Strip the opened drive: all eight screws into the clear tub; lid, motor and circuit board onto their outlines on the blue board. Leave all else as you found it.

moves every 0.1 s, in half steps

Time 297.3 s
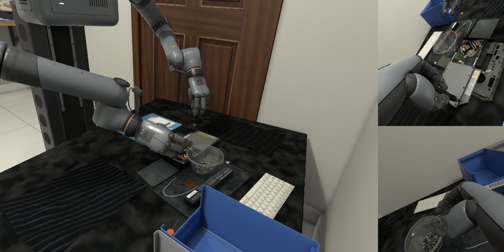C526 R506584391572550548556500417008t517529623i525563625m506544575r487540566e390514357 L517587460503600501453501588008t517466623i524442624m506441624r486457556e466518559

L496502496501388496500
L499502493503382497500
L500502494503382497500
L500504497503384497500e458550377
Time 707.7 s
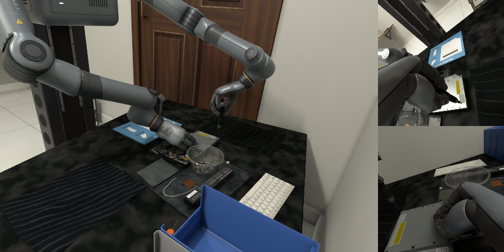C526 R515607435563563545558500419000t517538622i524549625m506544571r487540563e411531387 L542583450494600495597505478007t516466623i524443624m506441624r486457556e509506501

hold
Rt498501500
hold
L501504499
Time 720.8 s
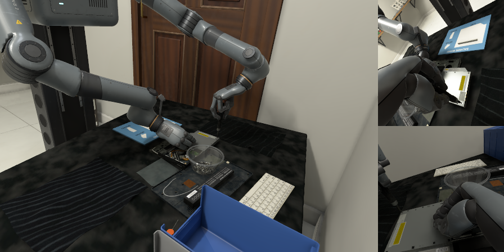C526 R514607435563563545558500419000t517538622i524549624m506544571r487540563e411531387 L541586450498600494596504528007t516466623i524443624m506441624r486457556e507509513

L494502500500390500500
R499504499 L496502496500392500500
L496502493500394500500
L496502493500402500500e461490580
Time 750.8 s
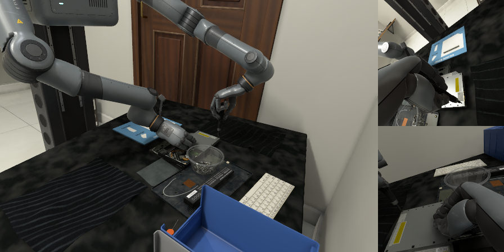C526 R515607435563563545558500419000t517538622i524550625m506544571r487540563e412531386 L542586450495600494599504489007t517466623i524443624m506441624r486457556e509507500

Ri500502500 L496502501501428499500e496508569
L496502501500404500500
R499504501 L494500503499394501500t504465483
L494500500499392501500e467506616
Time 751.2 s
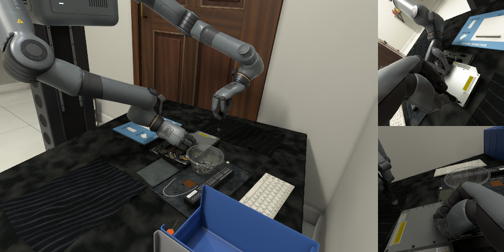C526 R515607435563563545558500419000t517539622i524550625m506544571r487540563e412531387 L541586450500600493583503556007t516466623i524443624m506441624r486457556e506509519

R499504499 L494500494500392500500
L496500493500392500500
L496500493500400500500
L494502492499408499500e454508561
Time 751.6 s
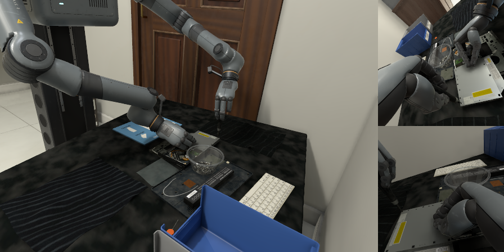C526 R515607435563563545558500419000t517538622i524550625m506544571r487540563e412531386 L540586449505600496519503598007t516466623i524443624m506441624r486457556e498508540

L497500494499416499500e444532543
L501500499499420499500
L504502499500416497500e422574508
L503500500500412497500
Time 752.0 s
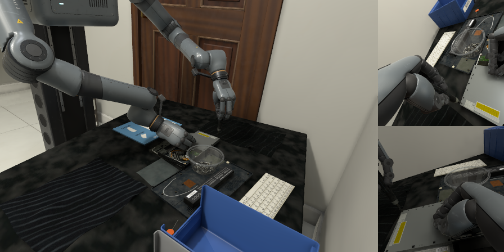C526 R515607435563563545558500419000t517538622i524550625m506544571r487540563e412531386 L541585448506600499458503591007t516466623i524443624m506441624r486457556e485518546

L503500500500404497500
L501502496501398496500
L499502493503392497500
L499500493503390497500
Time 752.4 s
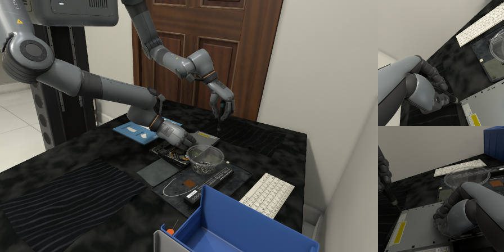C526 R514607435563563545558500419000t517538622i524550625m506544571r487540563e412531386 L541585448506600503411503546007t516466623i524443624m506441624r486457556e465538531

L501500493503388497500
L501500496501390499500e492520383
L501500496501392499500e527500401
L503500497504390499500e556484412
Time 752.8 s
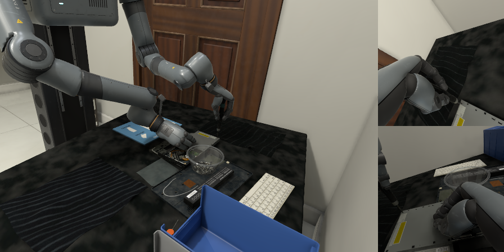C526 R514607435563563545558500419000t517538622i524550625m506544571r487540563e412531386 L541585447501600506410503456007t516466623i524443624m506441624r486457556e463543508

L506496500504404499500e553480420
L506490500503430500500
L503488500501484501500
R499504501 L500492503503550503500
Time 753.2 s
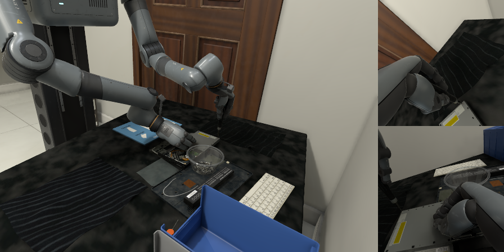C526 R514607435563563545558500419000t517538622i524550625m506544571r487540563e411531386 L542583447498600507428504431007t516466623i524443624m506441624r486457556e470540496

L500498506501596504500
R500504503 L500498500500610506500
L500498497499612504500
L500500497499614504500
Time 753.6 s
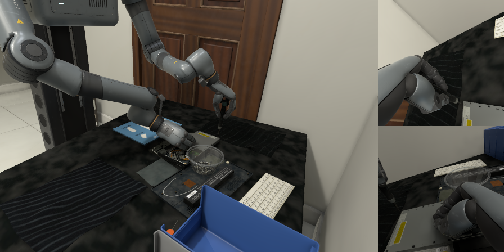C526 R515607435563563545558500419000t517539622i524550625m506544571r487540563e412531387 L542583447502600508400501504007t516466623i524443624m506441624r486457556e468540519

R499506499 L497500497497614506500e526454610
L497500500496614504500
Ri500503500 L500498503494608503500
L503498506493600504500e574408570
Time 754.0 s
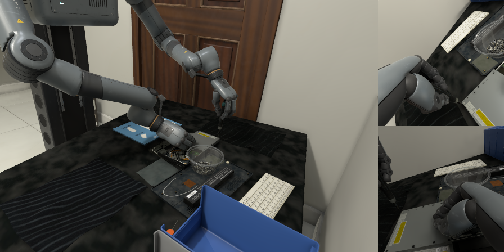C526 R515607435563563545558500419000t517538622i524550625m506544571r487540563e412531387 L542584448505600504435500576007t516466623i524443624m506441624r486457556e477528540

L504498504494594506500
L503498500496590504500
L501496493494586503500
L500496494496586504500
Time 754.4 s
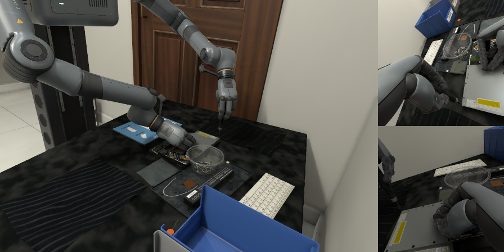C526 R515607435563563545558500419000t517538622i524550625m506544571r487540563e412531387 L542584448504600500496501600007t516466623i524443624m506441624r486457556e494508544

R499504499 L497496497496586504500
L499496499494590503500
L501500504493600504500
L504500507494610506500
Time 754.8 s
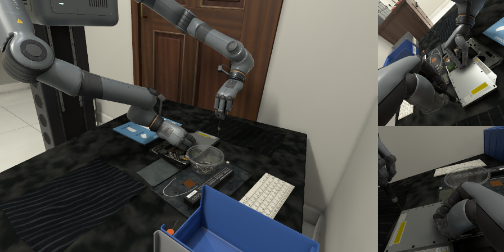C526 R514607435563563545558500419000t517538622i524550625m506544571r487540563e411531386 L541585448501600496553503584007t516466623i524443624m506441624r486457556e502507532

L504498504496614504500
L503498500496612501500
L503498500496614501500e526478380
L501500501497604500500
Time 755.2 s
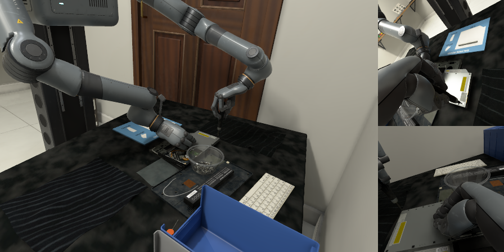C526 R514607435563563545558500419000t517538622i524550625m506544571r487540563e411531386 L542585449495600494600506506007t516466623i524443624m506441624r486457556e509506507

L501500501497572497500
L499504501499542496500
Ri500502500 L500506503
R501504501 L501504501
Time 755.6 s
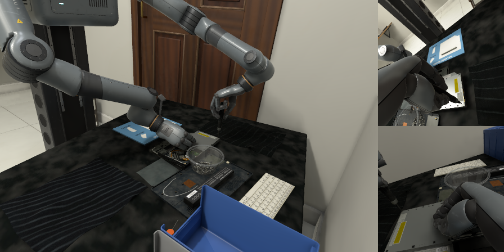C526 R514607435563563545558500419000t517538622i524550625m506544571r487540563e411531386 L542586450495600495598504479007t516466623i524443624m506441624r486457556e510505499

hold
hold
R499504499 L500500497
hold
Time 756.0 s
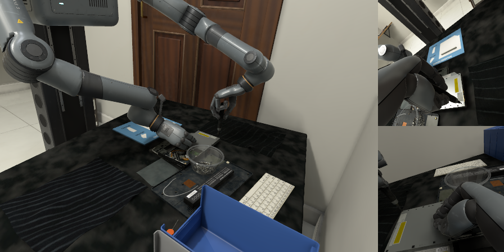C526 R515607435563563545558500419000t517538622i524550625m506544571r487540563e412531387 L542586450495600495598504479007t516466623i524443624m506441624r486457556e510505499

hold
hold
hold
hold
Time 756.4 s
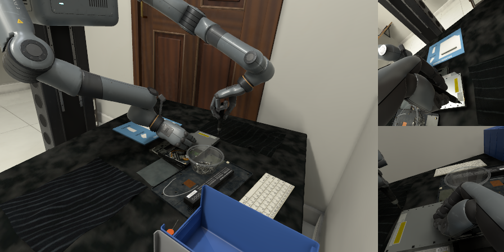C526 R515607435563563545558500419000t517538622i524550625m506544571r487540563e412531386 L542586450495600495598504479007t516466623i524443624m506441624r486457556e510505499

hold
L499498501
L500496503500502500500
L500500503
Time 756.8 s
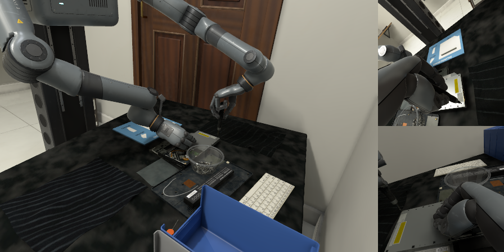C526 R515607435563563545558500419000t517538622i524550625m506544571r487540563e412531386 L542585450495600495598504478007t516466623i524443624m506441624r486457556e510505500

R499506499 L500504500
hold
hold
hold
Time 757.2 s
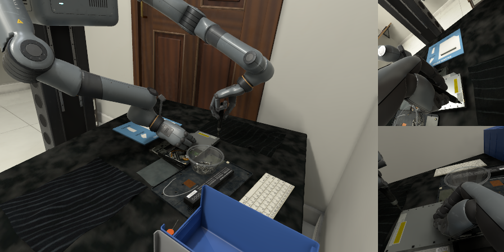C526 R515607435563563545558500419000t517538622i524550625m506544571r487540563e412531386 L542586450495600495598504478007t516466623i524443624m506441624r486457556e510505499

hold
hold
hold
hold
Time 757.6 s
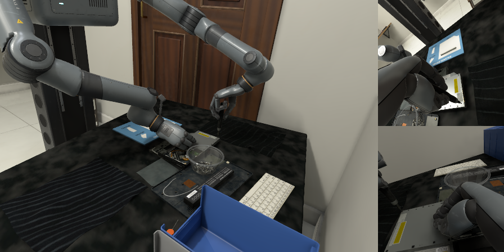C526 R515607435563563545558500419000t517538622i524550625m506544571r487540563e411531386 L542586450495600495598504478007t516466623i524443624m506441624r486457556e510505499

hold
hold
L500502500
hold
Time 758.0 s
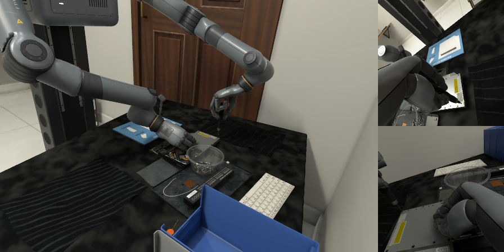C526 R515607435563563545558500419000t517538622i524550625m506544571r487540563e411531386 L542586450495600495598504478007t516466623i524443624m506441624r486457556e510505499

hold
hold
hold
hold
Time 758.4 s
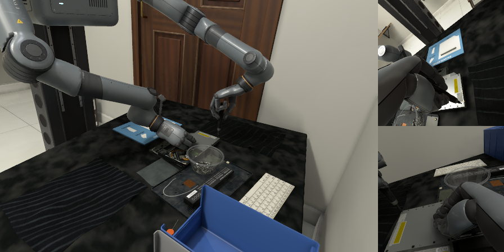C526 R515607435563563545558500419000t517538622i524550625m506544571r487540563e411531387 L542586450495600495598504478007t516466623i524443624m506441624r486457556e510505499

L501502499501480501500
L500502500501456501500
L499502501500426500500
Ri500503500 L496500501500402500500e487508605
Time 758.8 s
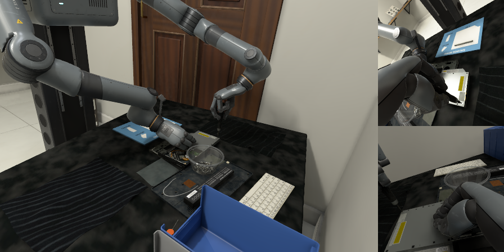C526 R514607435563563545558500419000t518538622i524550625m506544571r487540563e411531387 L542586450497600494598504519007t516466623i524443624m506441624r486457556e509507507

R500504500 L494500503500392500500
L494500500500388500500
R499504499 L494500494500388500500e461494613
L496500493499392499500e463484598
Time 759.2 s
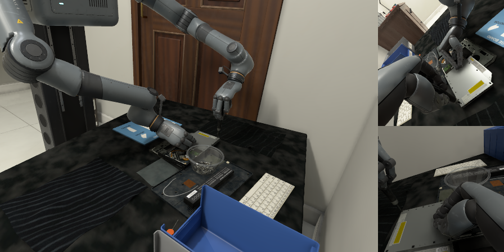C526 R515607435563563545558500419000t517538622i524550625m506544571r487540563e412531386 L541586449503600495552503585007t516466623i524443624m506441624r486457556e503507531

L496500493500400497500
L496500493499410499500e465496558
L500500494499420499500e461516543
L504500499499424499500
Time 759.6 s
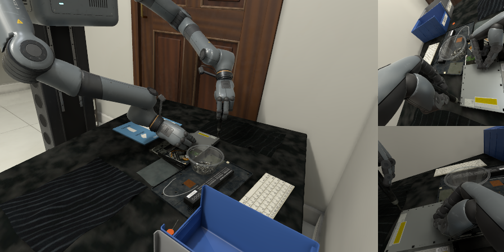C526 R514607435563563545558500419000t517538622i524550625m506544571r487540563e411531386 L540585448506600498489503599007t516466623i524443624m506441624r486457556e495506545

L503500500499424499500e434568516
Ri500502500 L503500500499420499500
L504502501500410497500
L501502496501398496500
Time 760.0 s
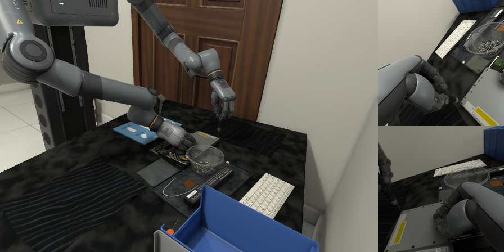C526 R514607435563563545558500419000t517538622i524550625m506544571r487540563e411531386 L541585448506600500440503580007t516466623i524443624m506441624r486457556e479523544

L499502493501390496500
L500500494503386497500
L501500496503386497500t506465483
L501502496503388497500
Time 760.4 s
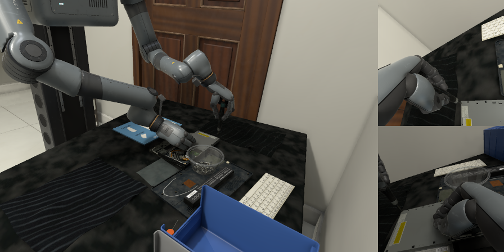C526 R514607435563563545558500419000t517538622i524550625m506544571r487540563e411531386 L541585447504600505400504509007t516466623i524443624m506441624r486457556e464541523

L500502497501388499500e500514377
L500502497503388500500e530494389
L503498500504402499500e539484406
L506492500503426500500
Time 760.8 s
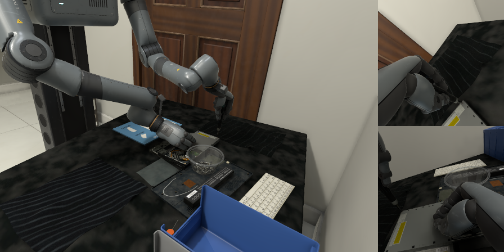C526 R514607435563563545558500419000t517538622i524550625m506544571r487540563e411531386 L542584447499600507429504430007t517466623i524443624m506441624r486457556e468541500

L506488500501476501500
L503492500503546503500
R500504503 L501498504503594506500
L500500503501612507500
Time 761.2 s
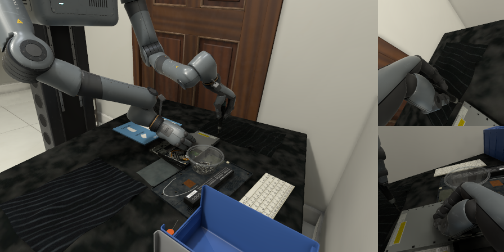C526 R514607435563563545558500419000t517539622i524550625m506544571r487540563e411531386 L542583448499600509408503462007t517466623i524443624m506441624r486457556e468541505

L500500497499614507500
L501500496499614507500
R499506499 L499498496496614507500e528458609
L497498500494614506500
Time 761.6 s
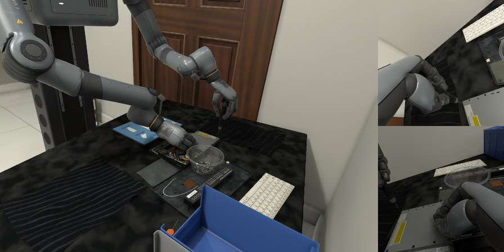C526 R514607435563563545558500419000t517539622i524550625m506544571r487540563e411531386 L542583447501600508406498535007t517466623i524443624m506441624r486457556e471536529

L500498503493610504500
L506498506493600504500e570414569
L506498506493594504500
Ri500503500 L503498500493590504500
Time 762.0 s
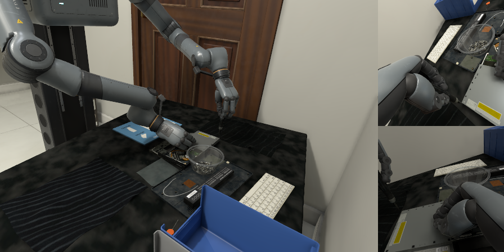C526 R514607435563563545558500419000t517539622i524550625m506544571r487540563e411531386 L542584448503600503464499593007t517466623i524443624m506441624r486457556e485519544

L497496492493592504500
L496496493494592506500
L496496496494592506500
L499498499493598504500
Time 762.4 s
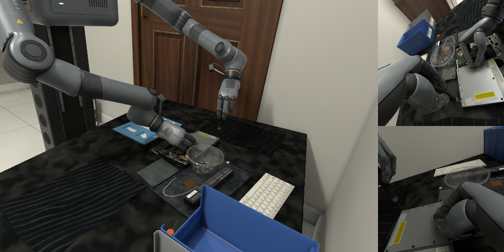C526 R514607435563563545558500419000t517539622i524550625m506544571r487540563e411531386 L541584447500600498531501595007t517466623i524443624m506441624r486457556e498508538

L503500506493606504500
L504500507493614504500
L504500504493614504500
L501498501494614503500e534482377
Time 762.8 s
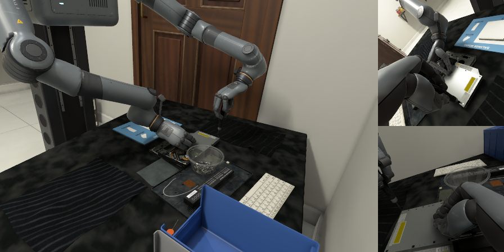C526 R514607435563563545558500419000t518539622i524550625m506544571r487540563e411531386 L542585449495600495591506540007t517466623i524443624m506441624r486457556e506509516

L501498501494614500500
L503500503496596499500
L499504501497564497500
R500504500 L499504504499534496500
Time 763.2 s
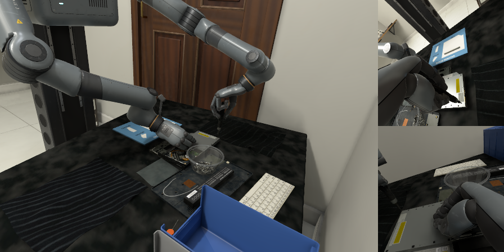C526 R514607435563563545558500419000t518539622i524550625m506544571r487540563e411531386 L542585450494600495598505481007t517466623i524443624m506441624r486457556e509506499

L499504504
L501504501
hold
hold
